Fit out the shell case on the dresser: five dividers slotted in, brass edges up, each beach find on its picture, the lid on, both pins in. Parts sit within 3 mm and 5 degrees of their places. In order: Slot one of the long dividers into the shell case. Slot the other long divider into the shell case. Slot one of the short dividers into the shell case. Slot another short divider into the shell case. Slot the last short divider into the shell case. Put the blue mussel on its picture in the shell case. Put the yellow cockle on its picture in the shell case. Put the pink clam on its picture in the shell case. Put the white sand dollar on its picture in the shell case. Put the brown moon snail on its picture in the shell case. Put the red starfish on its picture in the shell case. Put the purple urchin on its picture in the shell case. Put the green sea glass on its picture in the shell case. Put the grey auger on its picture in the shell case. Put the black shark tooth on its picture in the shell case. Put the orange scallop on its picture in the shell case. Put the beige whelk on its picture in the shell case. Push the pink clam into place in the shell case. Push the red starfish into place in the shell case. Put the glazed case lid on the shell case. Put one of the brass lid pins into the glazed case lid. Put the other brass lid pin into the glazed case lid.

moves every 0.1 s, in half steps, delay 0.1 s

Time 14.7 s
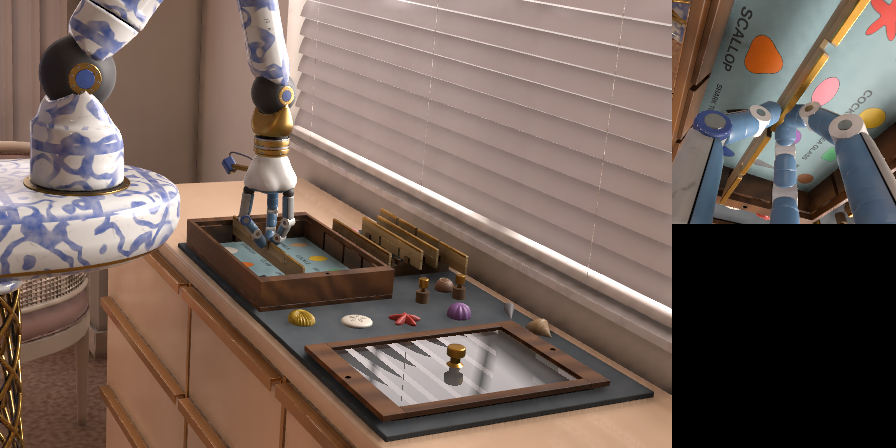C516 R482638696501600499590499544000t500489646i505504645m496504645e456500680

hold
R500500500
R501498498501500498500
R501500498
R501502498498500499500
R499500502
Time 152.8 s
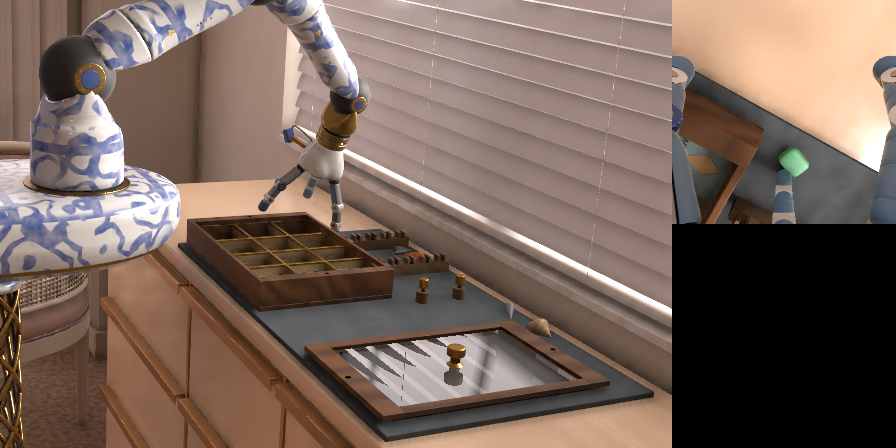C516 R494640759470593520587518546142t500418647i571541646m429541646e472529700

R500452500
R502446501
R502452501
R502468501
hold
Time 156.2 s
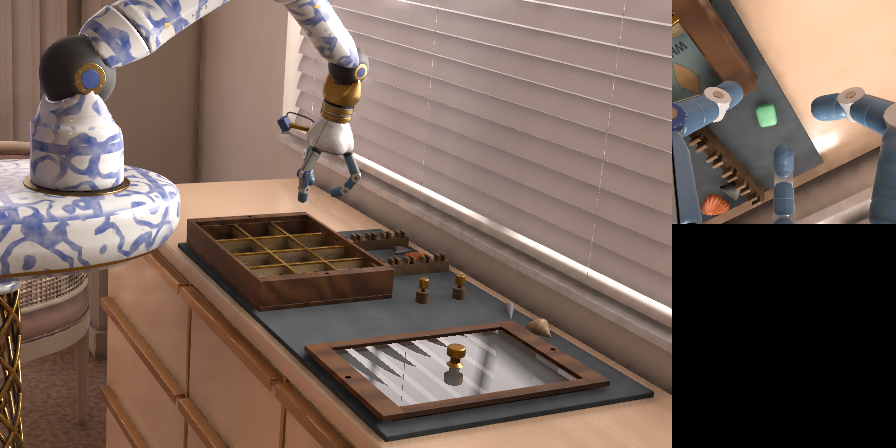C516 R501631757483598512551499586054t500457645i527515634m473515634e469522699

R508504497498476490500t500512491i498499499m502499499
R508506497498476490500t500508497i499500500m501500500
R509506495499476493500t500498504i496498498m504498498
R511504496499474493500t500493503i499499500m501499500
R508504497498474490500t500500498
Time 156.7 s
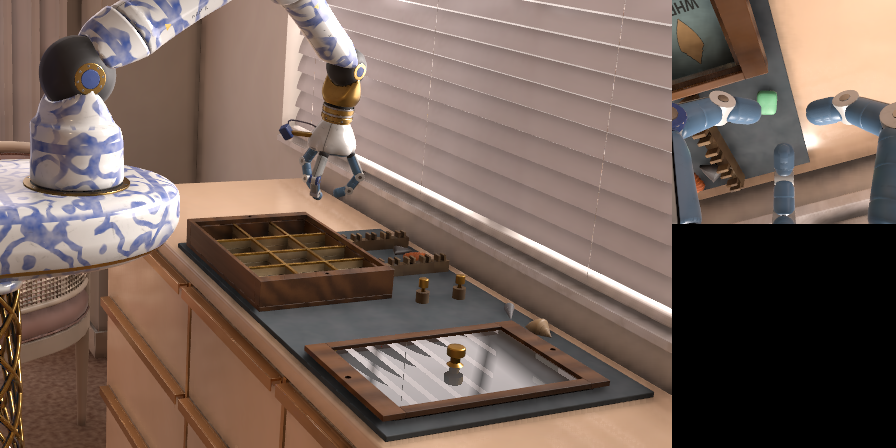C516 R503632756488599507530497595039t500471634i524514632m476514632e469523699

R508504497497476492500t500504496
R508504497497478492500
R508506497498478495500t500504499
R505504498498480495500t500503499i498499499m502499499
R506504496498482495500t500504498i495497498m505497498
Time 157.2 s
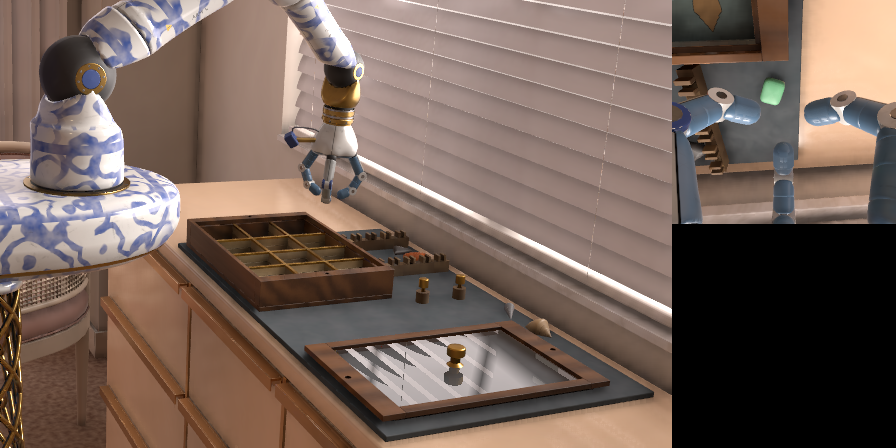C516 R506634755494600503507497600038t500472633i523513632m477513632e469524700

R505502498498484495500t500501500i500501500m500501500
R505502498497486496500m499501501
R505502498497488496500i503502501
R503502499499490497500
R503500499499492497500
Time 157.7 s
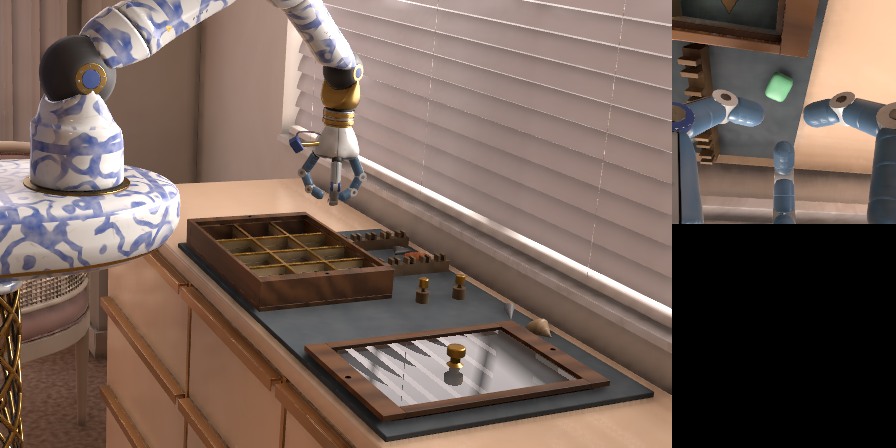C516 R508635754498600501492499600035t500474632i522513632m478513632e469525701

R503500499
hold
hold
hold
R498514499
R498532499500498500500
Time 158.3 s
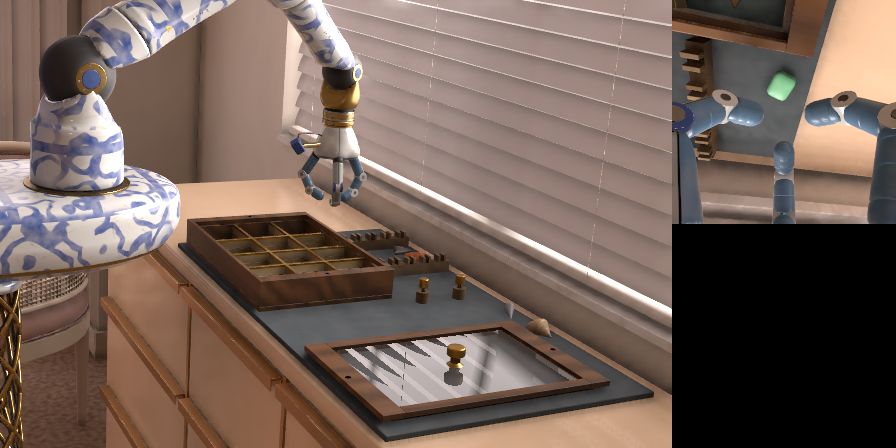C516 R508635754499600500488500599036t500474633i523513632m478513633e469525701

R500550500
R500558500
R498554499
R499542497
R500532500
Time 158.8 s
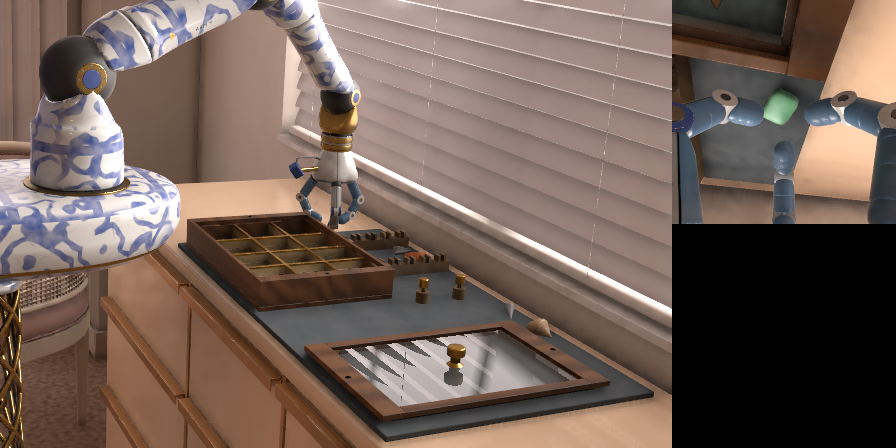C516 R508648754499600500488500599036t500474633i523513632m478513633e472532704

R500524500
R500512500
hold
R498502499500498500500
Ri500500501m499500501
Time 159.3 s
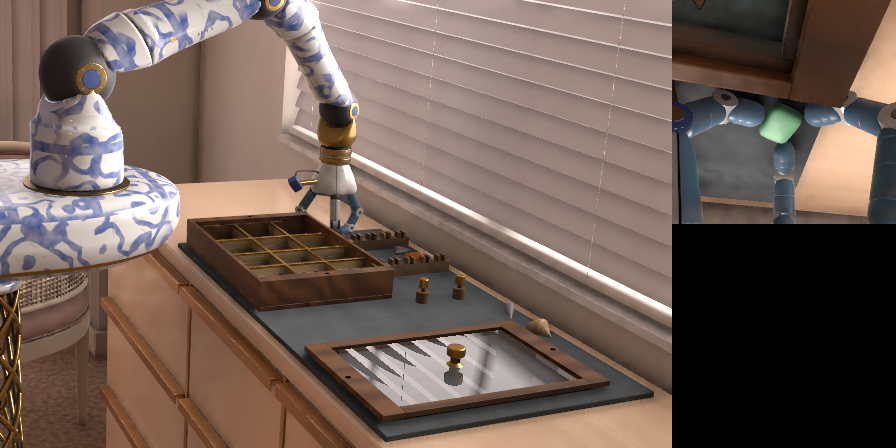C516 R508652754499600500488500599036t500474632i523513632m478513632e473536705

Rt500499501
hold
R498500499
R500498500t500502501i498499501m502499501
R500498500t500505500i496497500m504498500
hold
Rt500504500i495497500m505497500
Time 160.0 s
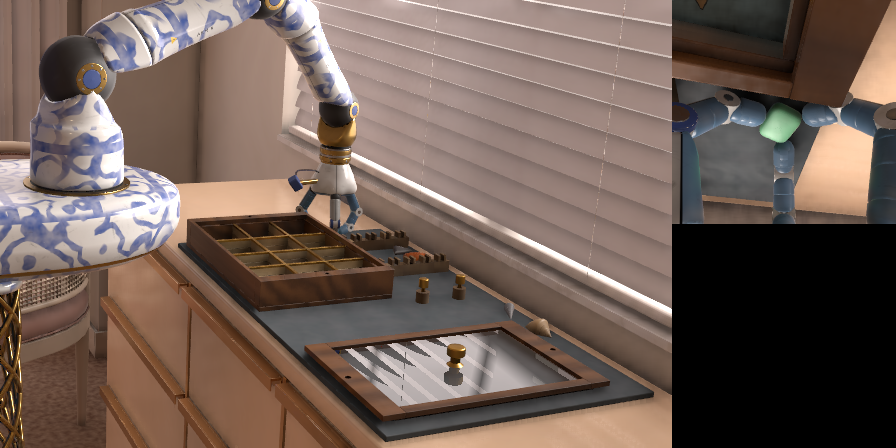C516 R508652754499600500487500599031t500477633i520512633m480512633e472535705

Rt500499500i495497500m502499500
Rt500500498i498499498m502498498
Rt500503497i495497496m505497496
Rt500506497i494497495m507496495
hold
Rt500505498i495497497
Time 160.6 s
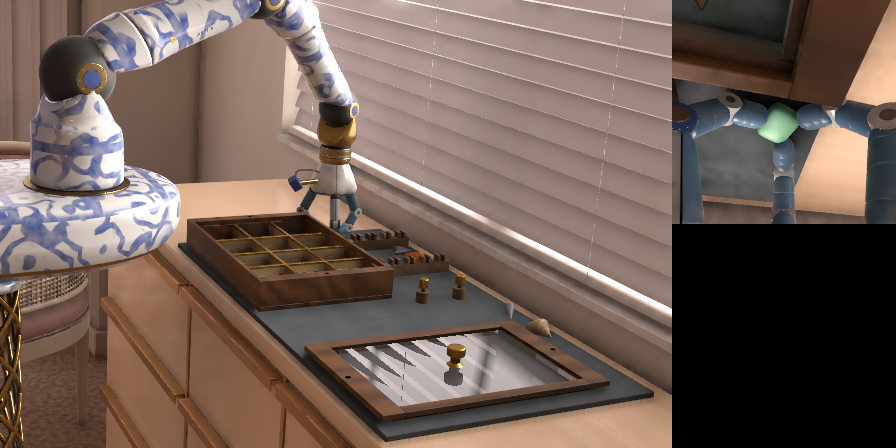C516 R508652754499600500487500599026t500478632i517510632m482510632e472535705

R500496500
R500486500
R500470500
R500448500
R500434496500502500500
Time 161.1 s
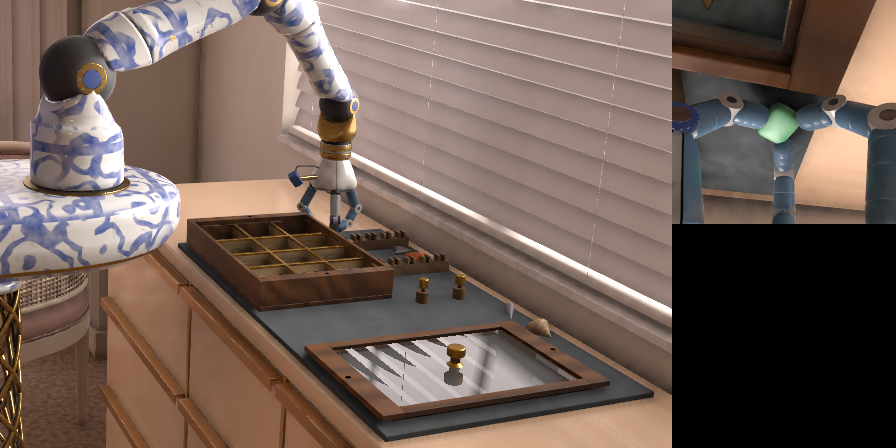C516 R508649754499600500487499599026t500478632i517510631m482511632e472533704

R502434481500512500500
R503442460499526502500
R504466425499546502500
R505490394499562502500i496496498m505495497
R507500382499572502500
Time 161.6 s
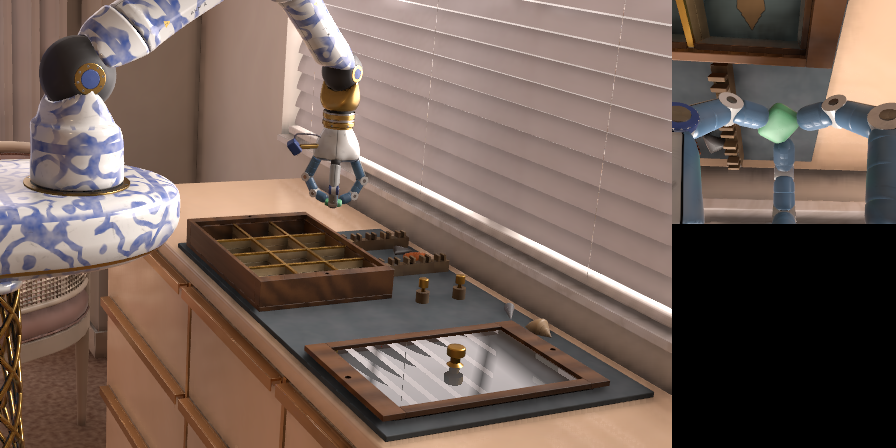C516 R508634745499600501507499600026t500478632i517510631m482511632e468520697

R506502379498574499500
R504502378497576501500
R506500379499574502500
R506500388499568502500
R503502404497558501500
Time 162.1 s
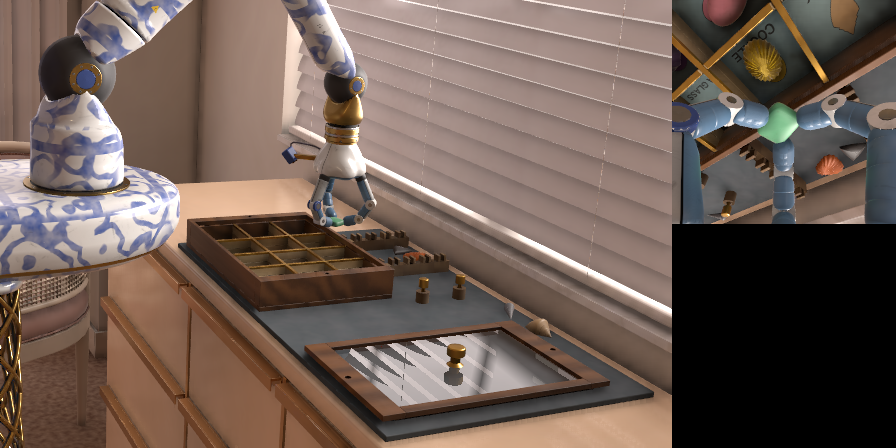C516 R510635712499600501570500572026t500478632i517510632m482510632e466510685

R502506435497540501500
R503510461498524499500
R501508483
hold
R500500500500500500500
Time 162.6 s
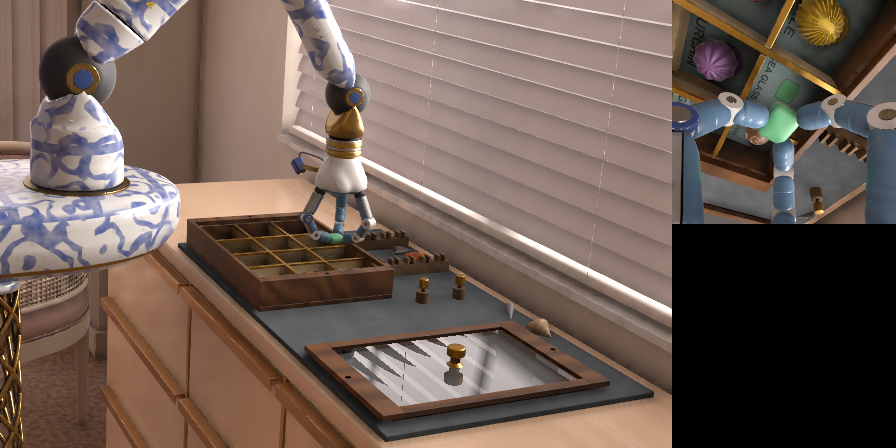C516 R511636696499600500590501544026t500478632i517510632m482510632e466508680

R500500500
R502502501500498500500
R503512504500492500500
R503524504500486500500t500505496i497496497
R501528503
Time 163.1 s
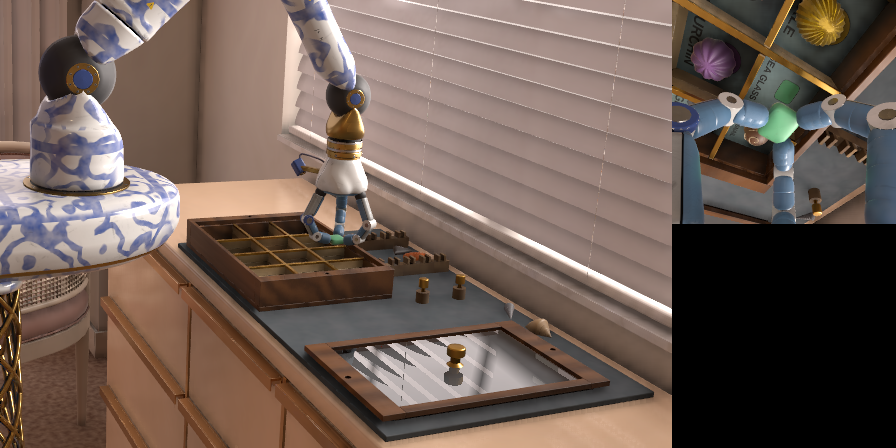C516 R511638696499600500589501546026t500478632i517510632m482510632e467509680

R500524500500496500500
R498514499
Rt500504498i498497499m503497498
Rt500501499i499499499m501499499
R500500500t500499500i500501500m499500500
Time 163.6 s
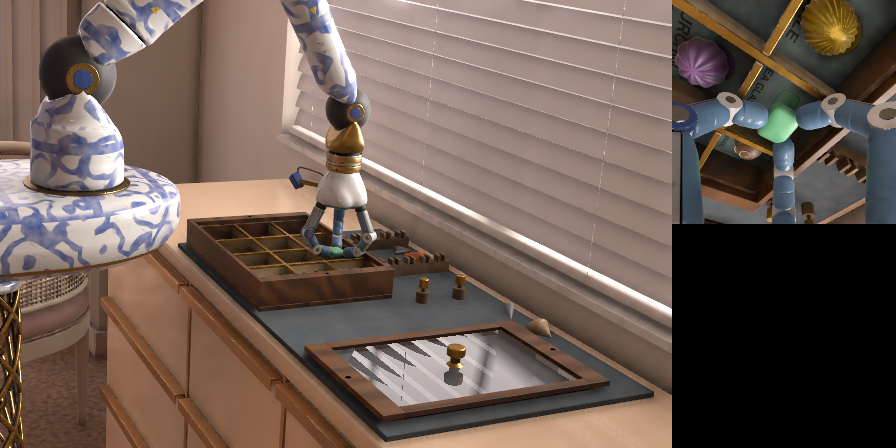C516 R511643697499600500586501551026t500478632i518509631m482510632e470512680

Rt500499500i501501500m499501500
Rt500498500i502501500m498501500
Rt500498500i503501500m498501500
Rt500497500i503502500m497502500
Ri503502500
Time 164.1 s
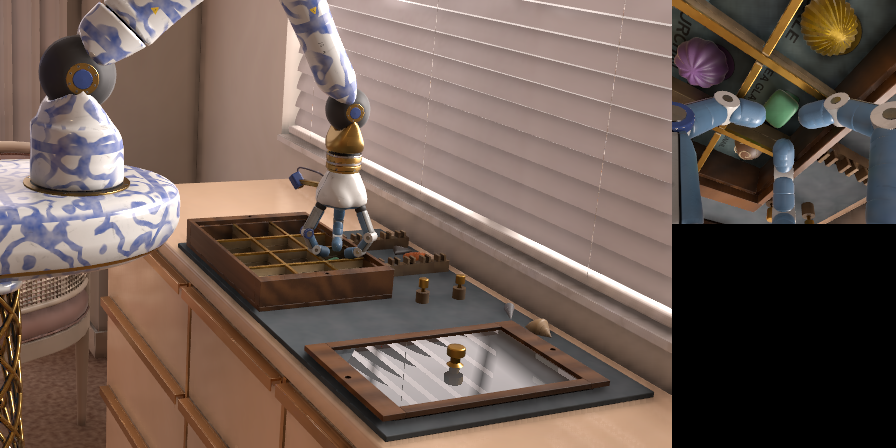C516 R511643697499600500586501551030t500475632i519510632m480511632e470512680

hold
Ri502501501m499501501
Ri501501501
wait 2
R500480500
R500462500
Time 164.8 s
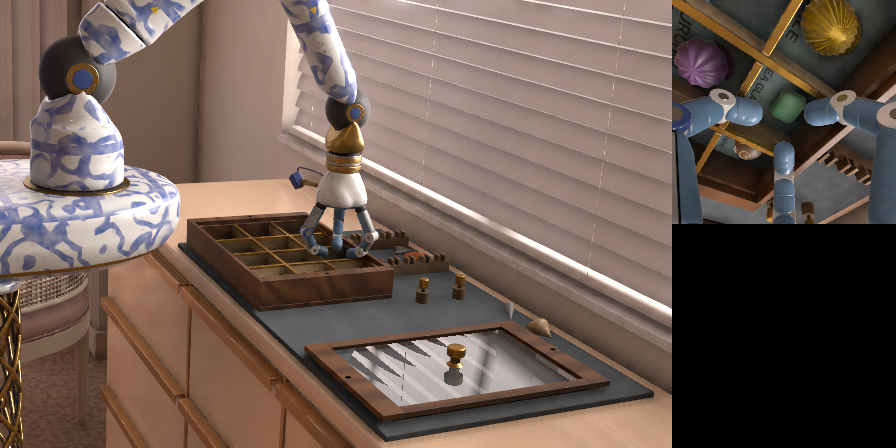C516 R511643697499600500586501550037t500473632i523513633m477513633e470512680

R500458500
R500462500
R500476500
hold
hold
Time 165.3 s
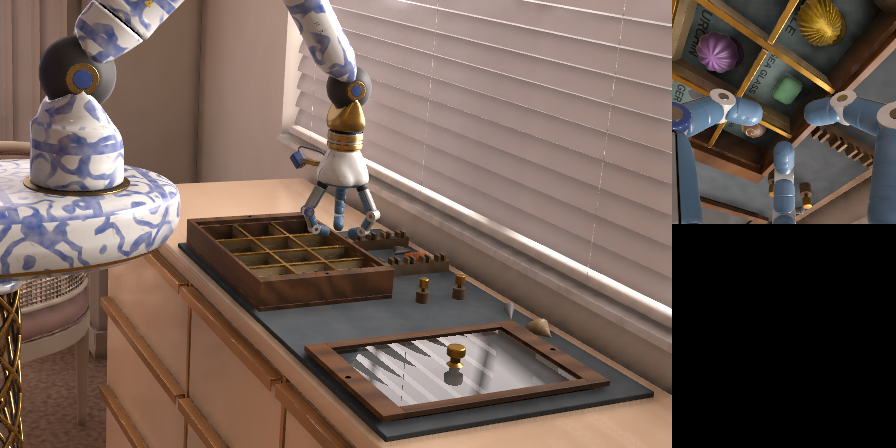C516 R511633697499600500586500551037t500473632i523513633m477513633e465507679

hold
hold
B500494500
B500485500
B500475500
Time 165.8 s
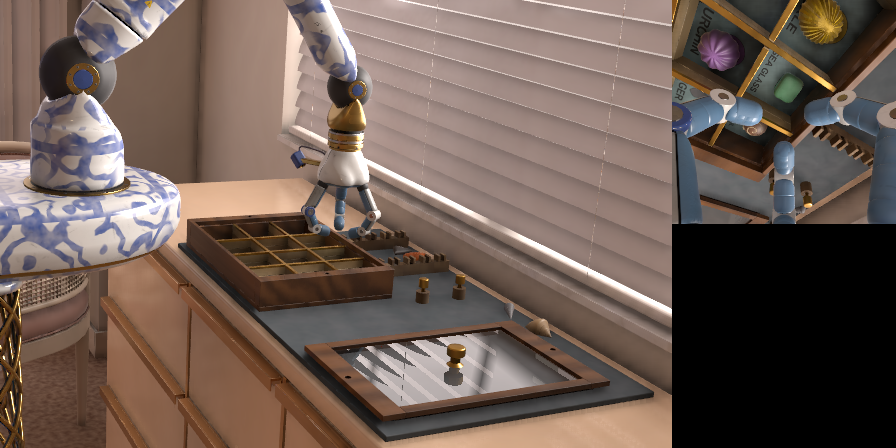C516 R512633695499600500586501551037t500473632i523513633m477513633e466507678

B500466500
B500457501
B499451500
B499447500
B500445500
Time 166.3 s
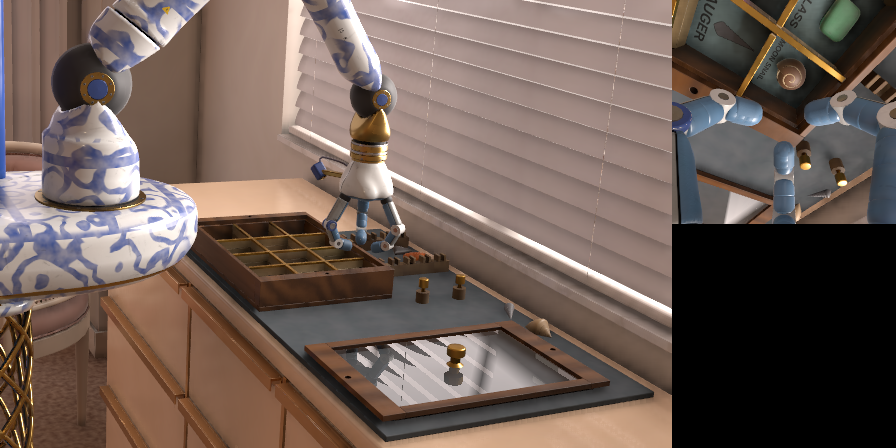C516 R522633675499600500586501551037t500473632i523513633m477513633e474507660

B500445500
B499448500
B499453500
B500460500
B500468500
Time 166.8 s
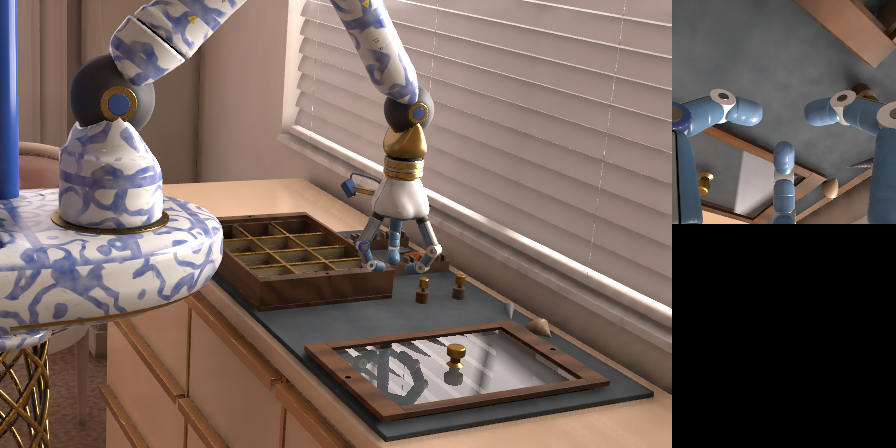C516 R534633650499600500586501551037t500473632i523513633m477513633e487507634

B500478500
B500488500
hold
hold
hold
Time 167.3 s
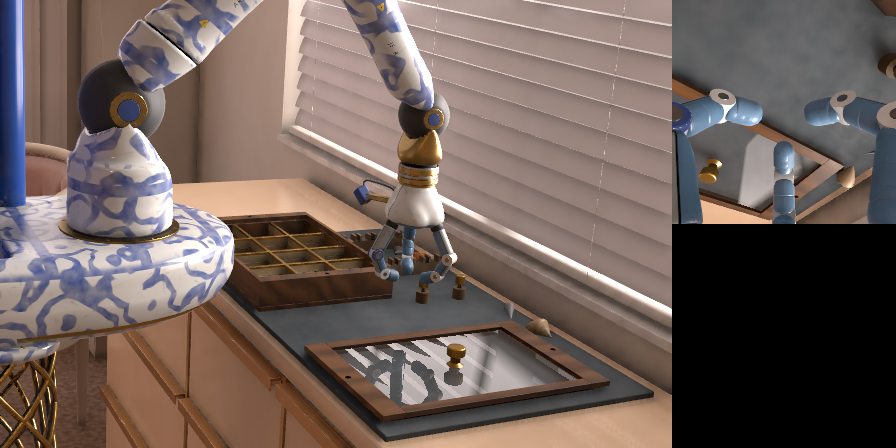C516 R537633643499600500586501551037t500473632i523513633m477513633e491507625

hold
R519500511t500504501i497499500m503498500
R544502525500502500500t500506501i496498500m505497500
R573504538500504500500i496498500
R594504549500504500500t500504500i496497500m504498500
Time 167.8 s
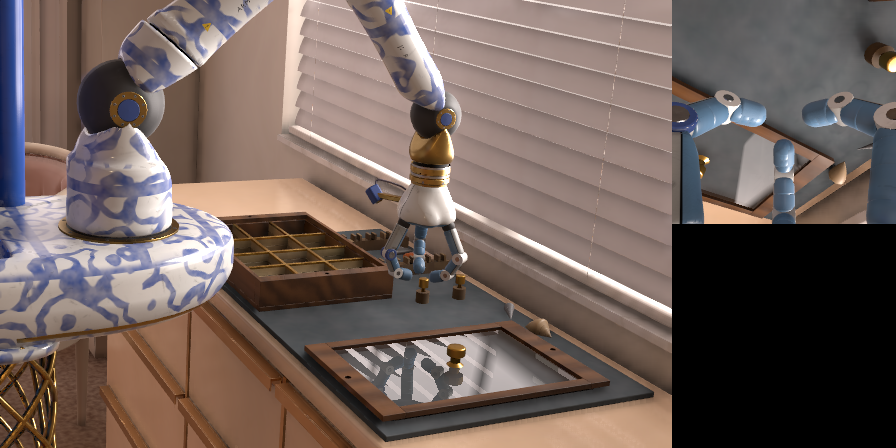C516 R544634647499600500587501550030t500477633i520512633m480511633e494509626

R606504556501504498500t500500499i499499500m501500500
R608506557501504498500t500501498i497498498m503498498
R608506557501504498500t500501500i499499500m501499500
R600506556501504498500t500501500i498499499m502499499
R579504544t500502499i496498498m504498498
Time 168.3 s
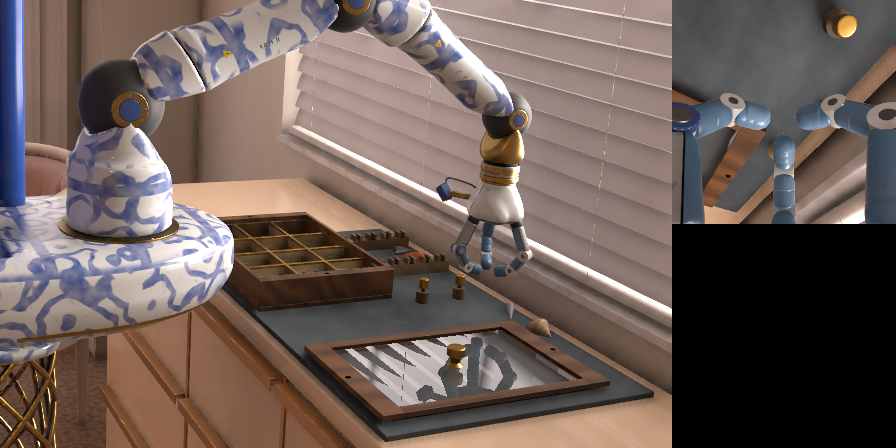C516 R573635662498600500589502546023t500480632i517509632m484509632e506531634

R551502528502502496500t500500501i499500500m501500500
R526500515t500502499i498499499m503498499
Rt500500501i502501502m498501502
R502500501m498501501
Rt500500501
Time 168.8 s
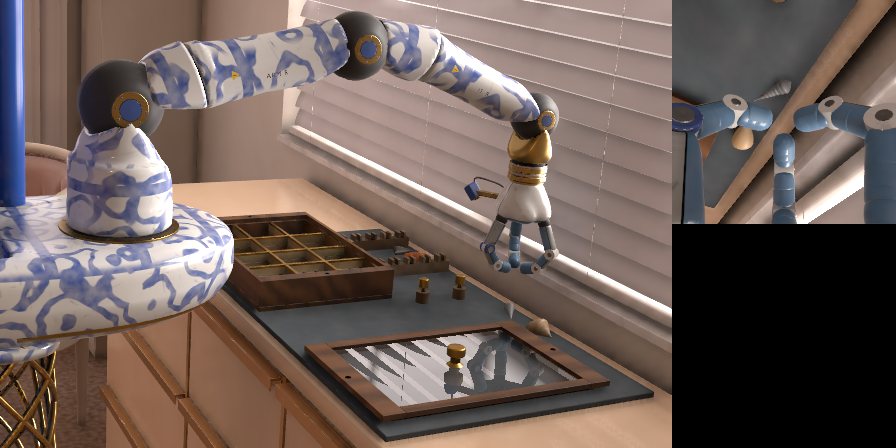C516 R582635667499600500589501545019t500481632i515509632m486508632e512547637

R500502500
R498514499
R498530499
R496548498
R496558500500502500500
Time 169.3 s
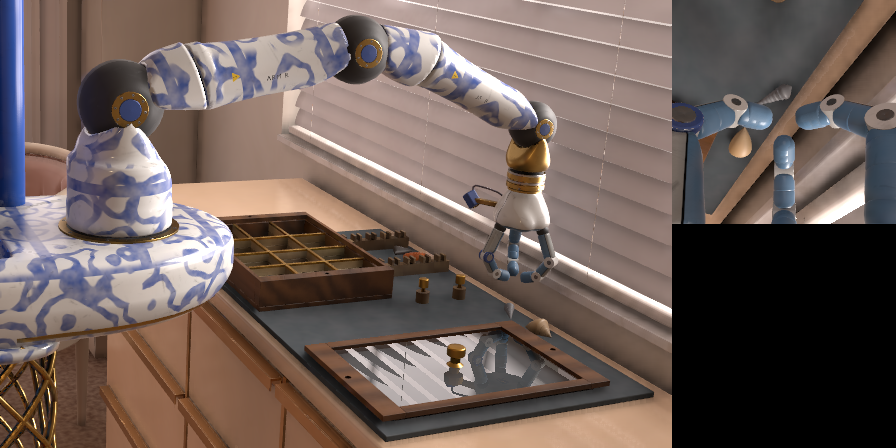C516 R582640667499600501589500545022t500481633i516509633m484509633e512549637

R497552501
R500544500
R500532500
R500522500
R500512500
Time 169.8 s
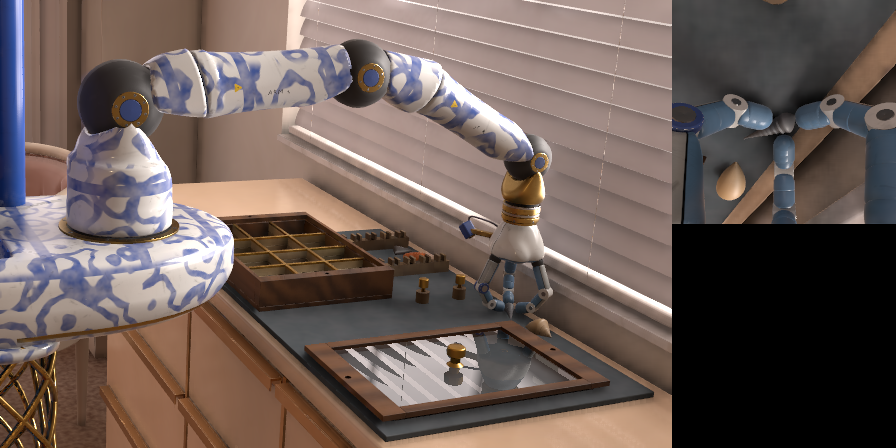C516 R581652667499600500590501544022t500481633i516509633m484509633e513557637

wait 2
R500502500
Rt500503501i498499501m502499501
R500500500t500505500i496498500m504498500
hold
Rt500504500i496498500m504498500
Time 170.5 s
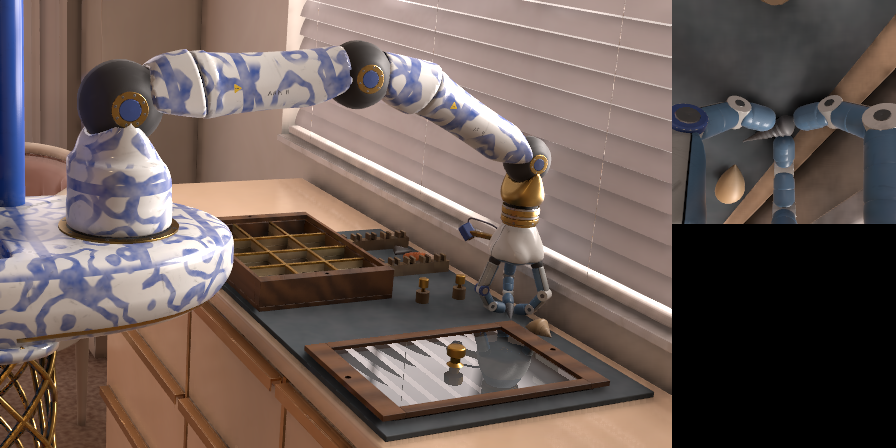C516 R581652667499600501590501544016t500485632i514508632m486508632e513558638

Rt500499500i500501500m500500501
Rt500501499i497499498m503498498
Rt500503497i494497496m505497496
Rt500505497i493496495m507496495
hold
hold
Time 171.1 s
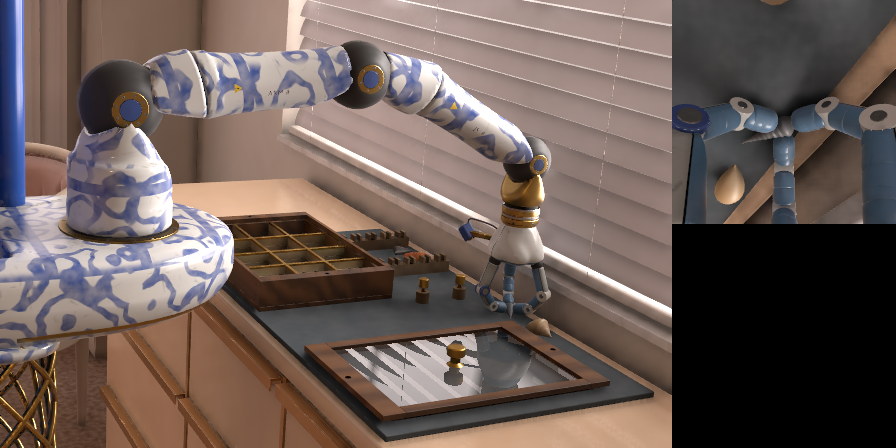C516 R581652667499600501590500544013t500486632i513508632m487507632e513558638

R500498500
R500486500m505497497
R500470500
R500450500
R498434499500498500500
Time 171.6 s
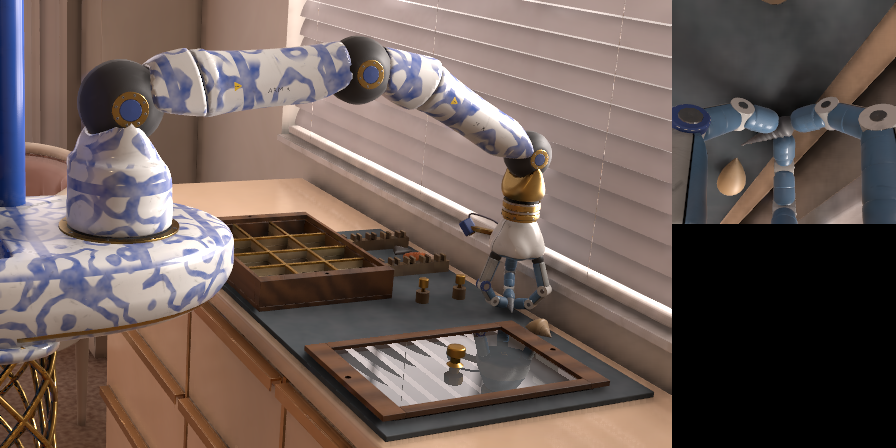C516 R581649667499600501590500544013t500486632i513507632m488507631e513555637

R483430499499488502500
R462438500499474502500
R428464502500448500500
R399488504500428500500
R383498505499418502500
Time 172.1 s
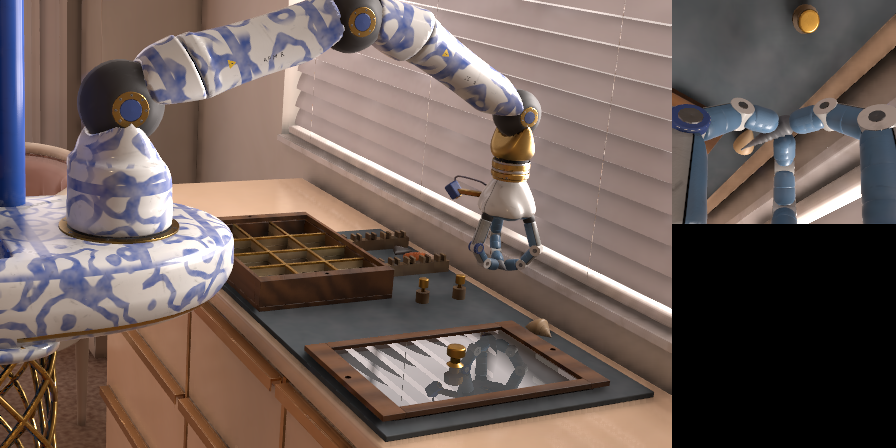C516 R573634668500600501578500563012t500486632i511507631m488507632e508535636

R378500507499412502500i496497497
R376500506501410503500
R378498507501412503500
R378500507499412502500
R378500507499412502500i497498498m505496496
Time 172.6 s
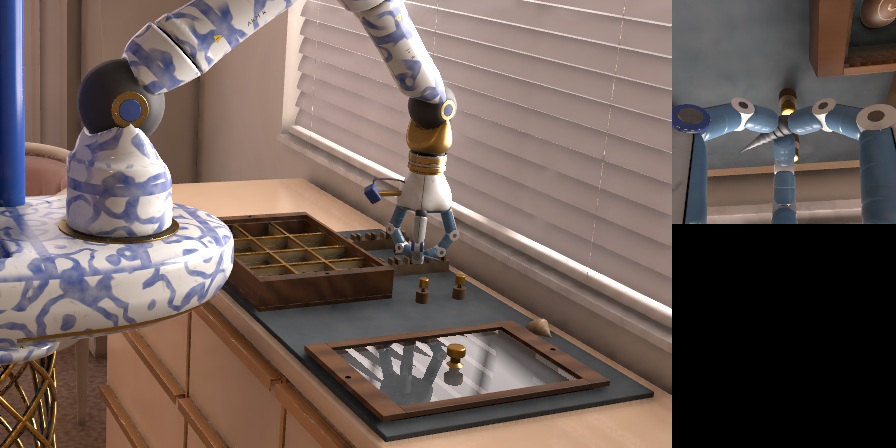C516 R540634669500600501507499600011t500486632i511506630m488508632e496514631

R378500507499412502500
R379500508499414502500
R391500506499422502500
R407500505499434502500
R435506503499454502500
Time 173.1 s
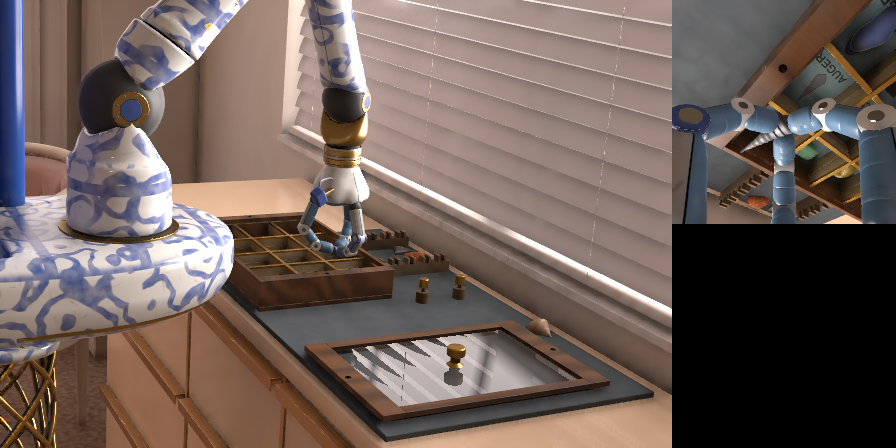C516 R508634670500600501433500574011t500486632i511506630m488507632e486504631

R463510503499474502500
R484508501501488503500
Rt500504497i497498499m505495496
R500500500
hold
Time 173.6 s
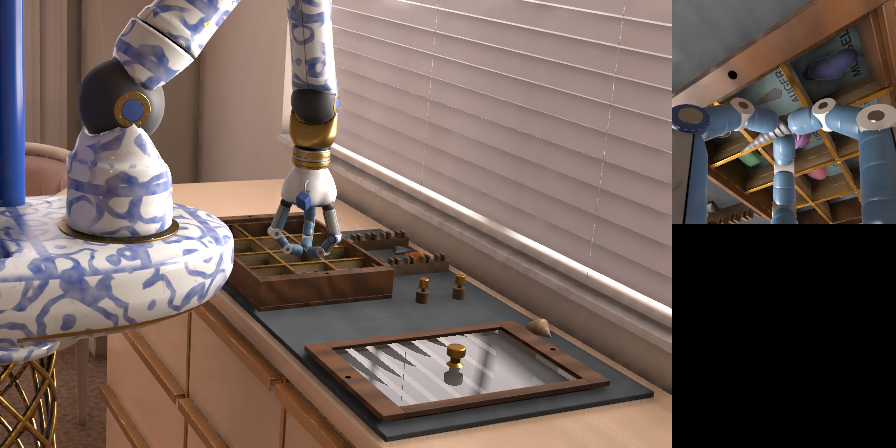C516 R498636671499600501417499556011t500486632i511506630m488507632e484503632

R500502500
R501512498498500499500
R499522497498498499500
R498526499
R499524497
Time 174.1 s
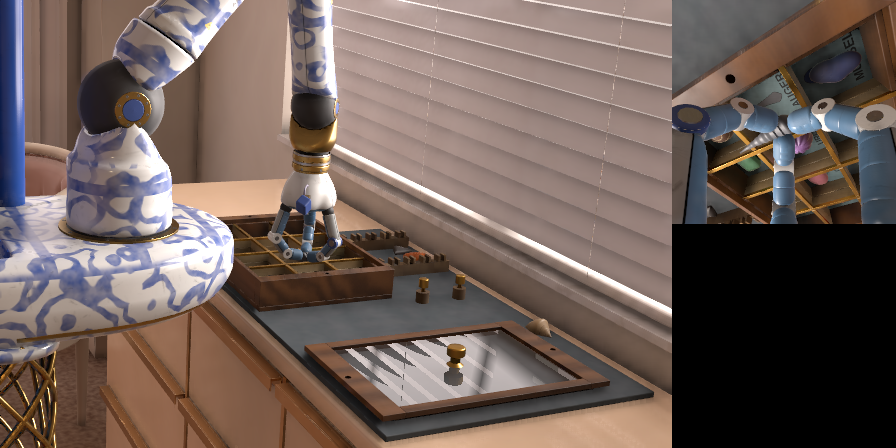C516 R498638671499600500417499555011t500486632i511506631m488507632e485504634

R500514500i498498499m505494495
Ri499499500m504495497
Rt500501499m501498499
Rt500499500i501500500m500501500
Ri501501500m499501500
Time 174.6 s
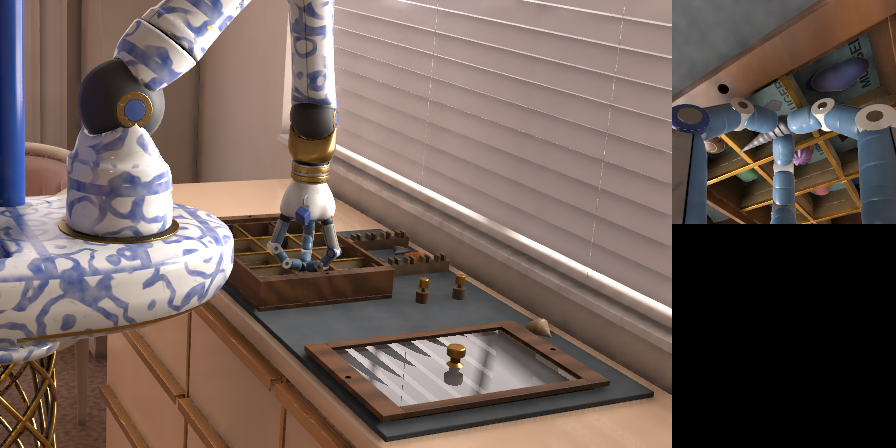C516 R498642671499600500417499555011t500486632i511506631m487507632e486506636

Rt500498500i502502500m498501500
Rt500497500i503502500m497501500
Rt500496500i503502500m497502500
Rt500496500m498501500
Ri502501500
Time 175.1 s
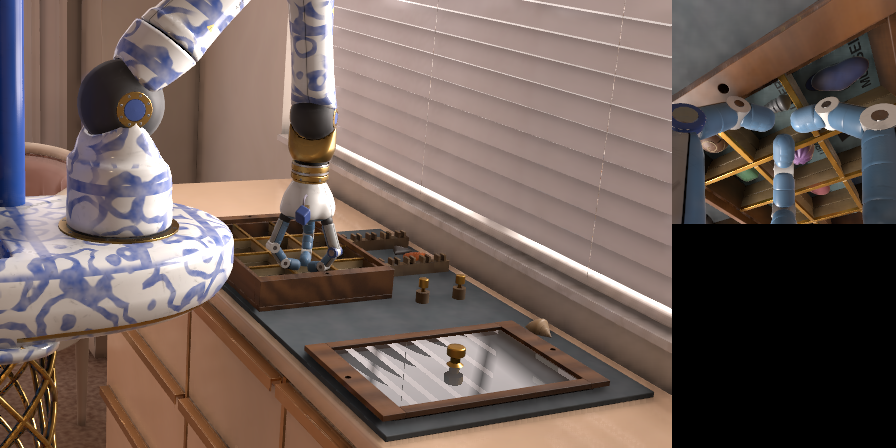C516 R498642671499600500417499555017t500483632i514507631m485509632e486506636

Rt500497500
hold
hold
R500500500500500500500
Rt500499501
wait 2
Rt500500501
R500492500
R500476500
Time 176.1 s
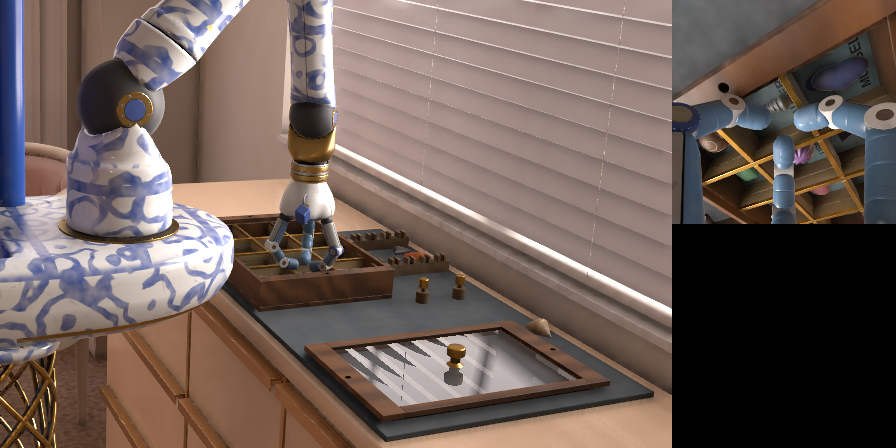C516 R498641671500600500417500555022t500480632i515509631m484509632e485506636

R501466498
R500464500i501501501
R500472500m499501500
R500486500i502501501
hold
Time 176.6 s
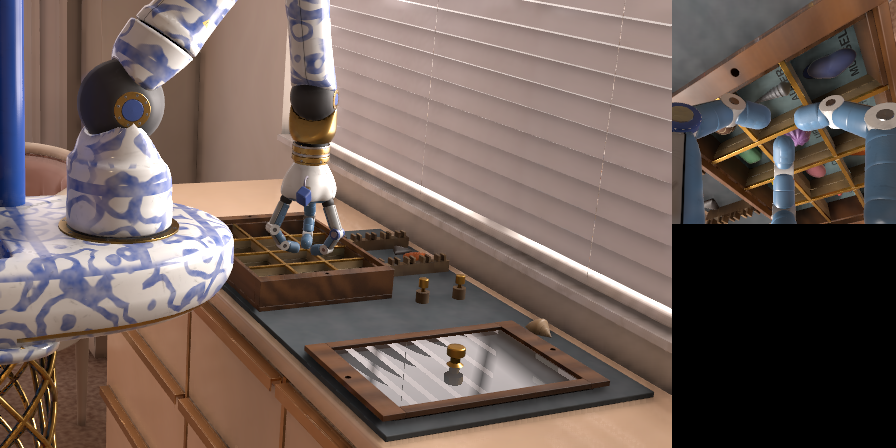C516 R498634671500600500417500555022t500480632i516509632m484509632e482502631

hold
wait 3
R501500498
hold
hold
hold
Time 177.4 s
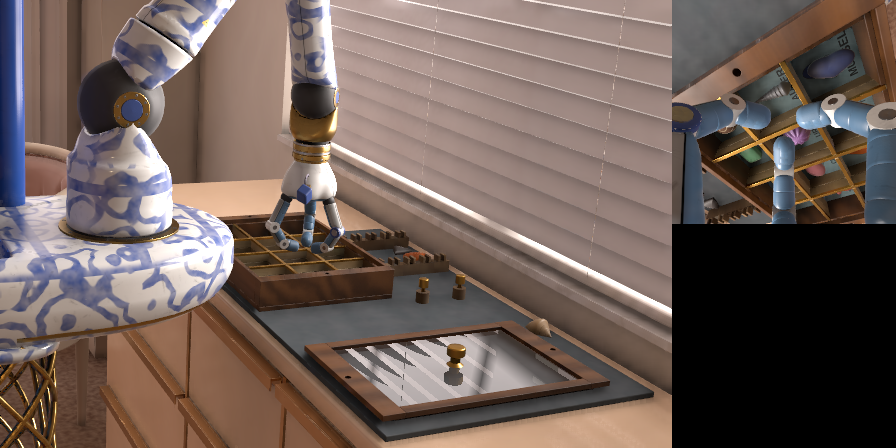C516 R498633670500600500417500555024t500480632i517510632m483510632e482502631

B500502500
B500511500
B500522500
B500532499
B500538499
B500542499
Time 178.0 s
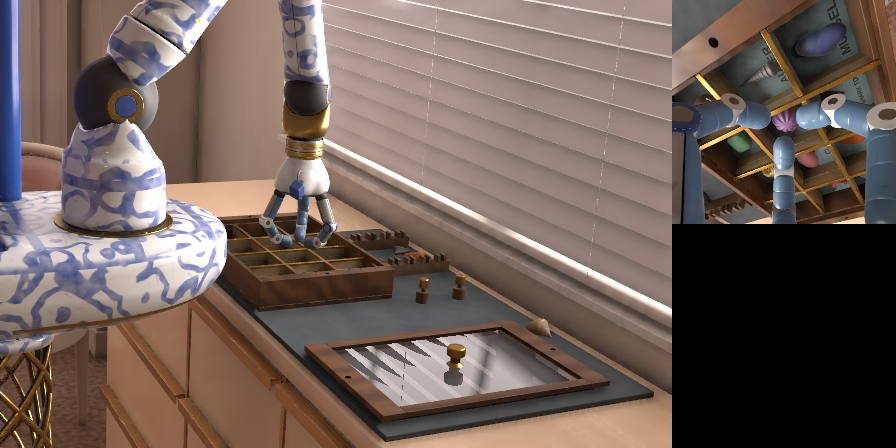C516 R494633678500600500417500555024t500480632i517510632m483510632e479502638

B499543500
B499540500
B500533499
B500523499
B500512500
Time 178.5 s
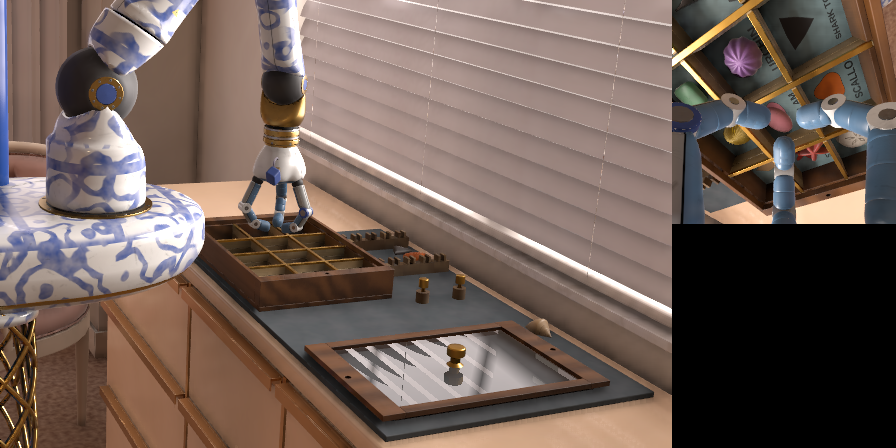C516 R484633697500600500417500555024t500480632i517510632m483510632e469502657

hold
hold
hold
hold
hold
